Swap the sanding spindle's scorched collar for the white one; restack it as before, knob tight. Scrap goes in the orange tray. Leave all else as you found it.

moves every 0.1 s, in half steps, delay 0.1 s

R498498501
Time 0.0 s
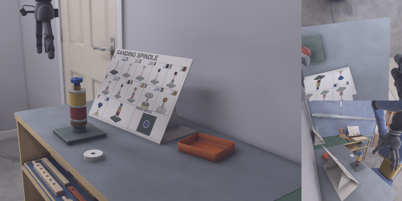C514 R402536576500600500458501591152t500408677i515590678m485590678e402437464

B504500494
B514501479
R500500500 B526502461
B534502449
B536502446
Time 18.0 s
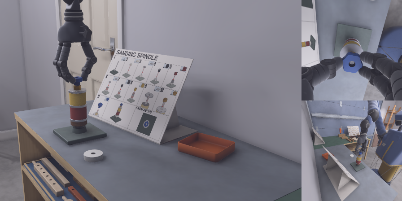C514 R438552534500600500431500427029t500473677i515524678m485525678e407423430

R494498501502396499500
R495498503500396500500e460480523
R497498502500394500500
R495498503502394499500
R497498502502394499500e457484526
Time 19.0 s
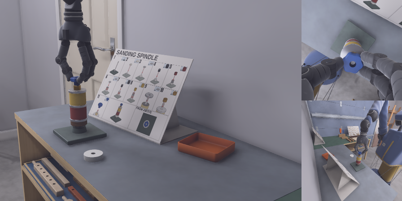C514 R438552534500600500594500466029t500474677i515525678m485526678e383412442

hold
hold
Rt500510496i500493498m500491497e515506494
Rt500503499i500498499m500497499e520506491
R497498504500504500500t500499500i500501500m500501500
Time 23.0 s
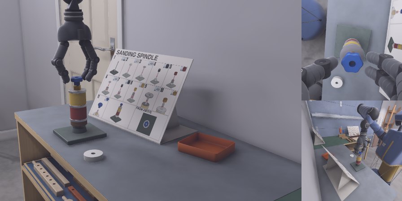C514 R438552534500600500577500564051t500463677i515536678m485536678e438450424

hold
Rt500505500m500495500
Rt500505500i500496500m500495500
Rt500505500i500496500m500495500
Rt500505500i500496500m500495500
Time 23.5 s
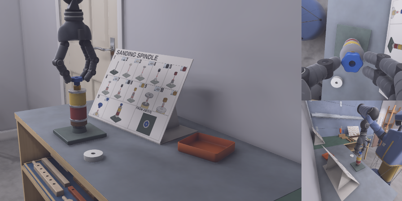C514 R438552534500600500576500565040t500468677i515531678m485531678e437450424

Rt500505500i500496500m500495500
Rt500501500i500496500m500495500
Rt500502499i500499500m500498499
Rt500508497i500495498m500495498
Rt500514495i500491497m500491496
Rt500516495i500489497m500489497
R497498502500486500500
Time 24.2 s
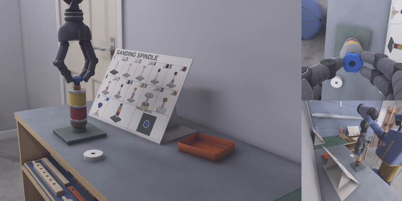C514 R438552534500600500576500565030t500473676i515527678m485525678e438450424

R497496502500448500500
R497496502499414498500e480476505
R497498504499400498500m500489497
R497496502500400500500e477474504
R497496502500400500500
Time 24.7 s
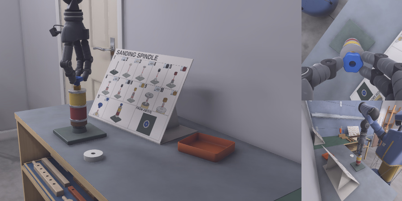C514 R438552534500600500523500597030t500474676i515527678m485525678e434446425

R497498502500400500500e474474503
R495498503500398500500
R494496501500398500500e472472504
R494498501502400499500
R494496501501400497500e472474504
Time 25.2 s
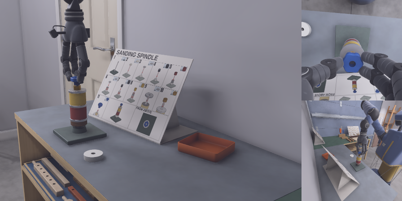C514 R438551534500600500435500576030t500474676i515527678m485525678e427438425

R494496501499400498500
R494498501500400500500e470474508
R494498501500400500500
R496496500500402500500e468474509
R496498500500400500500
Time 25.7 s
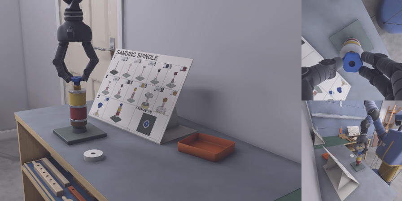C514 R438551534500600500400500491030t500473677i515526678m485525678e418430427

R496498500502398499500e466474510
R496496500502396499500
R496498500500396500500
R496498500500396500500e461476517
R497498502502396499500
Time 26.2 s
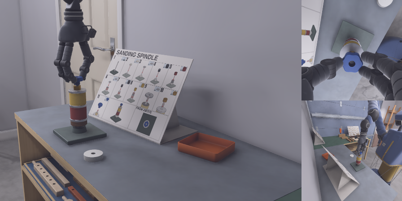C514 R438551534500600500451500413030t500473677i515526678m485525678e408423430

R497496502502394499500
R497498502502394499500e457480522
R497498502502396499500
R497496502502396499500
R497498504502394499500
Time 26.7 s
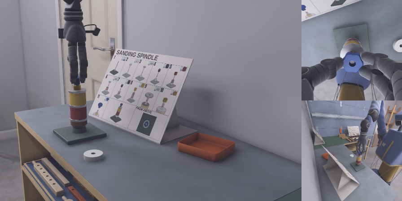C514 R438551534500600500545500411030t500474676i515527678m485525678e396416435

R497498504502396499500e455484530
R497498504500396500500
R497498504500412500500
R497498504502450499500
hold
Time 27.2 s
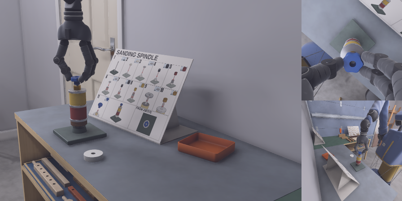C514 R438551534500600499598500479030t500474676i515527678m485526678e383412443

hold
Rt500511496i500491497m500490497e516506496
R498498505500504500500t500505499i500496499m500496499e525508491
R498498505500508500500t500499500i500501500m500501500e530510488
R497498504500516500500t500498500i500502500m500502500e531510485
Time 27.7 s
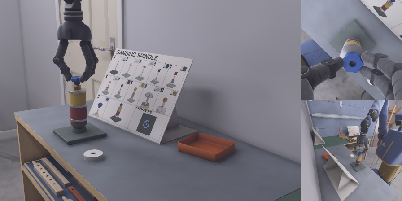C514 R438551534500600500598500480031t500474677i515527678m485526678e384412442

R497498504500544500500t500497500i500503500m500503500
R497498504500570500500t500496500i500504500m500504500e536514482
R497498502500588500500t500491500i500507500m500508500e532514487
R498498501500598500500m500507500e534514483
R498498501501604502500m500504500
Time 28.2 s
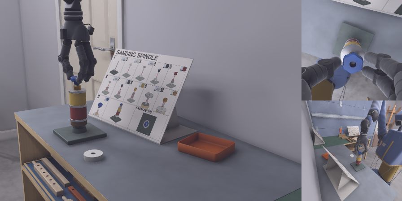C514 R438551534500600500572500430044t500466677i515533678m485533678e392415437

R498498501499606503500i500501500
R500498500498606501500e544524484
R497500502497606499500
R497498502498604501500
R497498502500602500500e542526485
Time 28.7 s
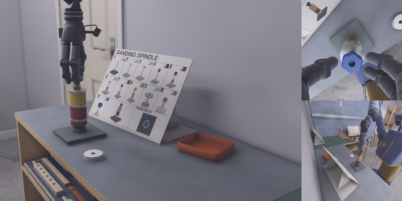C514 R438551534500600500480500402050t500463677i515535678m485535678e404420431

R497500499500600500500
R496498500498600501500
R498498501498600501500e536526495
R499500503498600501500
R497498502498600501500
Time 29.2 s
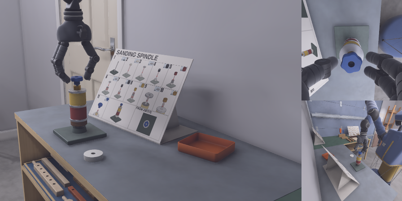C514 R438551534500600501409500459050t500463677i515535678m485535678e415427427

R498498501498600501500e535530496
R498498501498602501500
R497498502498602501500e531528498
R498500501498600501500
R498498501497600499500
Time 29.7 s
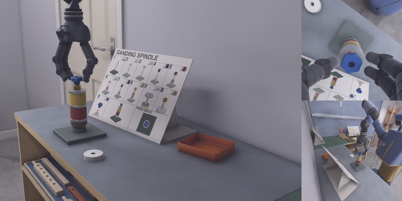C514 R438551534500600500414500551050t500463677i515535678m485535678e424435425

R498498501500600500500e528530500
R497498502500600500500
R496500500498600501500
R497500502498602501500e527530503
R498500501498600501500
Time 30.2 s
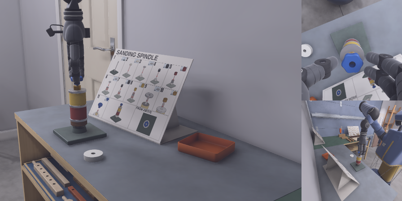C514 R438551534500600500491500600050t500463677i515535678m485535678e432443424

R498498501500598500500e523526501
R498498501500598500500
R498496501500574500500
R497498502500536500500
R497498502
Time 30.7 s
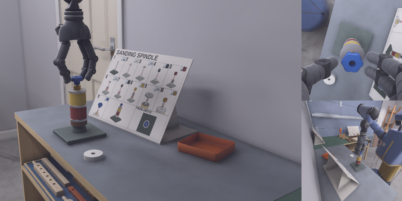C514 R438551534500600500565500576050t500463677i515535678m485535678e438450424

hold
Rt500505500i500495500m500494500
hold
Rt500505500i500495500m500494500
Rt500505500i500495500m500494500
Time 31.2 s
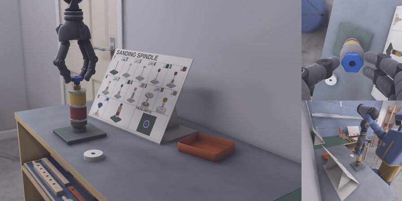C514 R438551534500600500566500575042t500467677i515532678m485531678e438450424

Rt500505500i500495500m500494500
Rt500505500i500495500m500494500
Rt500505500i500495500m500499500
Rt500501500i500499500m500498499
Rt500506498i500496499m500494498
Rt500511496i500492497m500489497
R497498502500498500500t500510496m500490497e493494504
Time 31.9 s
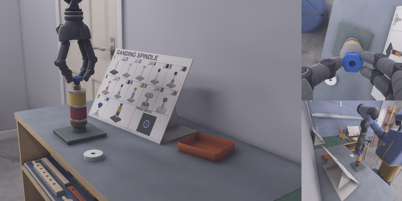C514 R438551534500600500566500575032t500472677i515527678m485526678e438450424

R497498502500492500500t500510497i500491498e486484503
R497498502500472500500i500492498e472468504
R497496502500442500500t500512496i500491497m500490497
R497496502499420498500t500513496i500490497m500489497e472470504
R497498502500408500500t500514496i500489497m500488497
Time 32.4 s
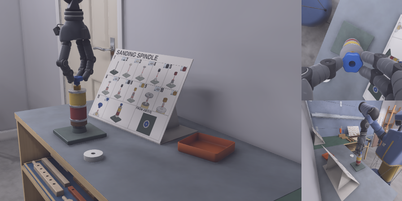C514 R438551534500600500547500588030t500473676i515526678m485525678e433444424

R497496502500402500500t500515495m500488496e474474503
R496496500500406500500
R496498500502412499500e491490500
R496496500502412499500
R496496500500406500500
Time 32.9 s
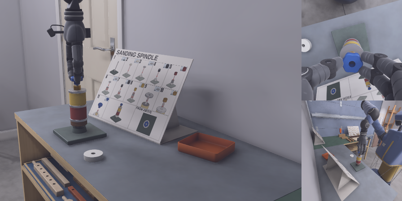C514 R438551534500600500464500593030t500473676i515526678m485525678e427438425

R494498501499400498500e471474510
R494496501499400498500
R496496500502400499500e469474506
R496496500500398500500
R496496500500398500500
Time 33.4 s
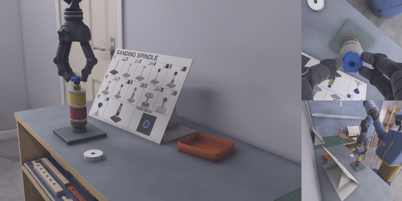C514 R438551534500600500404500528030t500473676i515526678m485524678e419431426

R496496500500400500500e468476509
R496496500502400499500
R496496500502400499500e463474512
R496498500500398500500
R497498502500396500500
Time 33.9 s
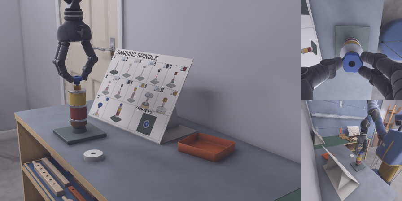C514 R438551534500600500421500438030t500473676i515525678m485524678e409424429

R497496502502396499500e461478517
R497496502502396499500
R497496502502394499500
R497498502502394499500e460482523
R497498502502394499500
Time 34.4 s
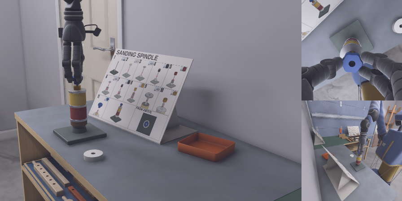C514 R438551534500600500508500400030t500473676i515526678m485524678e398417434

R497496504502394499500
R497498504500394500500e459486530
R497498504500396500500
R496498505502400499500
R497496504502434499500
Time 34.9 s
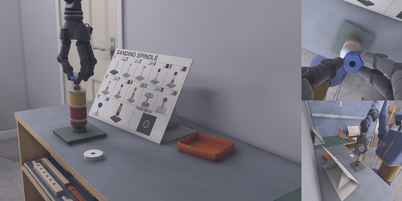C514 R438551534500600499588500453030t500474676i515526678m485525678e385412442

hold
R496498505501496502500
hold
hold
R496498505500502500500t500511496i500490497m500490497
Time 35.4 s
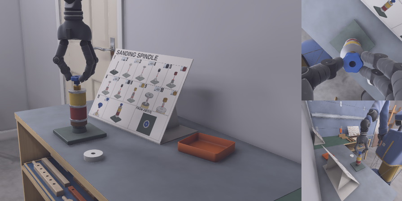C514 R438551533499600500598500481030t500474676i515526678m485525678e382411443

R496498505500504500500t500504499i500496499m500496499e517506493
R496498505500508500500t500499500i500501500m500501500e527508487
R497498504500516500500t500498500i500502500m500502500e532510484
R497498504500552500500t500497500i500503500m500503500
R497498504500586500500t500496500i500504500m500503500
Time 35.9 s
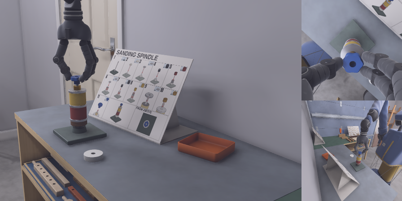C514 R438551534500600500597500476033t500472677i515528678m485528678e385412441

R498498501500594500500t500492500i500507500m500508500e545518477
R498498501500590500500t500493500m500506500e529512486
R498498501500590500500
R497498502498598501500e540518485
R498498501499604503500t500499500
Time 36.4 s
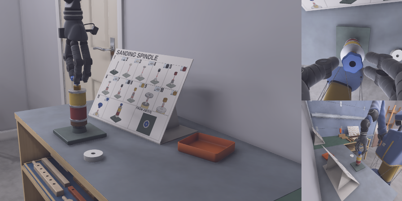C514 R438551534500600500548500412049t500464677i515535678m485535678e395416435

R498498501500604500500e545524482
R498500501500604500500
R497498502498604501500e543526487
R498498501498604501500
R498498501498602501500e539526492
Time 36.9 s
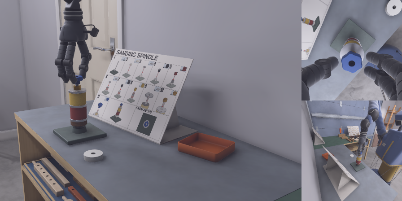C514 R438551534500600501453501412050t500463677i515536678m485535678e407422430

R497500502498602501500
R497498502498600501500
R498498501498600501500e536530494
R498498501500600500500
R497498502499600498500
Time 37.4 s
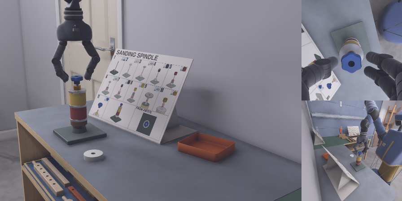C514 R438551534500600501401500488050t500463677i515536678m485535678e417429426

R497500499498600501500e532528500
R498500501498600501500
R497498502498602501500
R497498502498600501500e532530500
R498498501500600500500
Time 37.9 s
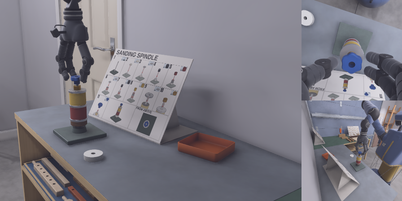C514 R438551534500600500432500574050t500463677i515536678m485535678e426437425

R498498501500600500500e527528499
R497500502498600501500
R497498502498600501500e525530504
R497500502500598500500
R498498501500596500500e524528498
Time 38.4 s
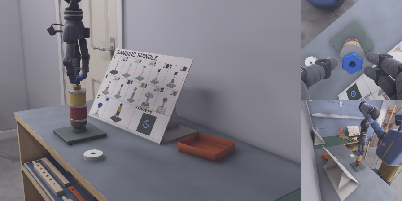C514 R438551534500600500521500598050t500463677i515536678m485535678e433445424

R498498501498570501500
R498498501500532500500
hold
R498498501t500501500i500499500m500499500
Rt500505500i500495500m500495500
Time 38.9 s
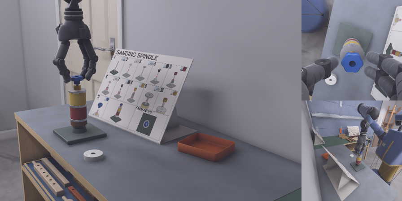C514 R438551534500600500566500576050t500463677i515536678m485535678e437449424

hold
Rt500505500i500495500m500494500
Rt500505500i500495500m500494500
Rt500505500i500495500m500495500
Rt500505500i500495500m500494500
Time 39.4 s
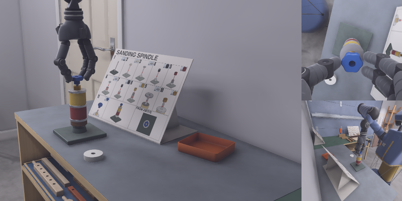C514 R438551534500600500565500576038t500469677i515530678m485529678e437449424

Rt500505500i500495500m500494500
Rt500503499i500498499m500497499
Rt500508497i500494498m500494498
Rt500514495i500490496m500490496
R497498502500496500500t500515495i500489497m500489496e495494503
R497498502500490500500i500488497m500488496e488484502
R497496502500466500500e483480503
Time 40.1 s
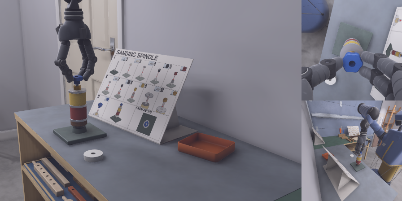C514 R438551534500600500564500577030t500473676i515526678m485525678e436448424

R497496502500432500500
R497496502500410500500e479476503
R497496502499402498500
R494496501501402497500e474474503
R494496501500402500500
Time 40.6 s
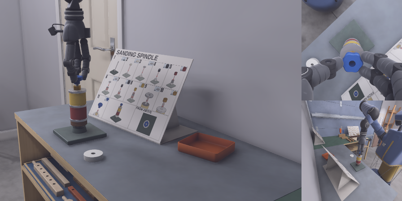C514 R438551534500600500507500600030t500473676i515526678m485525678e430441425

R496496500500398500500e472472504
R497496502500398500500
R494496501502400499500e471472505
R494494501502398499500
R494494501501398497500
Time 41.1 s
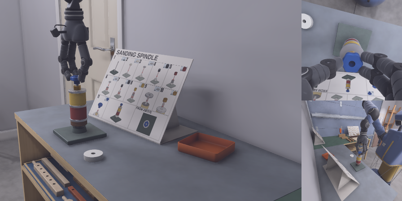C514 R438551534500600500424500564030t500473676i515526678m485525678e422433426

R496496500500400500500e466474510
R496494500500398500500
R496494500502398499500
R496494500502398499500e465474511
R496494500500398500500
